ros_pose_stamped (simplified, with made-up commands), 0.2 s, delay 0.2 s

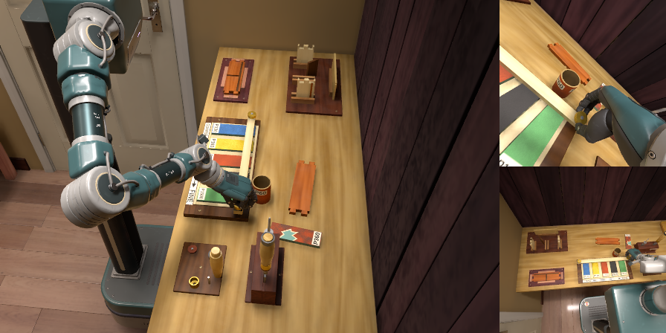R 387 -198 60, 1 1 -100, 99 12 1, 19, tips 12 31 124, 24 63 125, 6 66 125, -10 42 57, -22 41 51. Base. Camera 483 -1004 1094, -5 67 -74, 100 8 0
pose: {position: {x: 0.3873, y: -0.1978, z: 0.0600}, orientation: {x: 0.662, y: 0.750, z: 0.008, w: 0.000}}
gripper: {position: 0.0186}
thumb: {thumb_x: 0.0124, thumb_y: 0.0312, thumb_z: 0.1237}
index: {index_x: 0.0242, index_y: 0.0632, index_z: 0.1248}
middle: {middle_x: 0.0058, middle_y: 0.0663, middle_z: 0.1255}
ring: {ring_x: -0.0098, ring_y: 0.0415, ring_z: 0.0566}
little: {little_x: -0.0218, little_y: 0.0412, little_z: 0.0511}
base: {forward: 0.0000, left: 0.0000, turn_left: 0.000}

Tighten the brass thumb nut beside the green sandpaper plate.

pose: {position: {x: 0.3867, y: -0.1994, z: 0.0603}, orientation: {x: 0.765, y: 0.644, z: 0.005, w: 0.004}}
gripper: {position: 0.0032}
thumb: {thumb_x: 0.0194, thumb_y: 0.0622, thumb_z: 0.1097}
index: {index_x: 0.0212, index_y: 0.0492, index_z: 0.1198}
middle: {middle_x: 0.0058, middle_y: 0.0473, middle_z: 0.1175}
ring: {ring_x: -0.0106, ring_y: 0.0423, ring_z: 0.0560}
little: {little_x: -0.0216, little_y: 0.0419, little_z: 0.0505}
base: {forward: 0.0001, left: 0.0001, turn_left: 0.001}
